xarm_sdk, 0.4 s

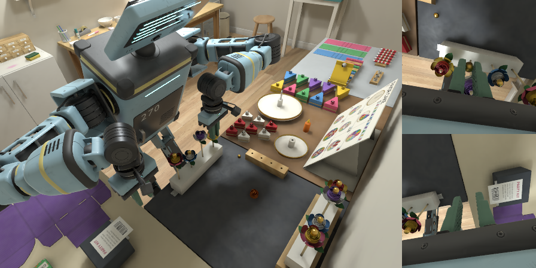R 379 -313 254, 1 0 -100, 0 -100 0, 24. L 349 40 201, 1 0 -100, 0 -100 0, 13. Base. Camera 763 -462 819, -50 53 -68, 76 64 -7
right.set_servo_cartesian([379.5, -312.8, 254.3, -180.0, -0.3, 0.1])
right.set_gripper_position(183)
left.set_servo_cartesian([349.5, 40.4, 201.3, -179.9, -0.3, -0.2])
left.set_gripper_position(98)
base.move(0.0, 0.0, 0.0)

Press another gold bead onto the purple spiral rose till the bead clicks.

right.set_servo_cartesian([379.6, -312.8, 254.3, -180.0, -0.3, 0.1])
left.set_servo_cartesian([306.3, 23.5, 221.1, -179.9, 0.0, -0.2])
left.set_gripper_position(2)
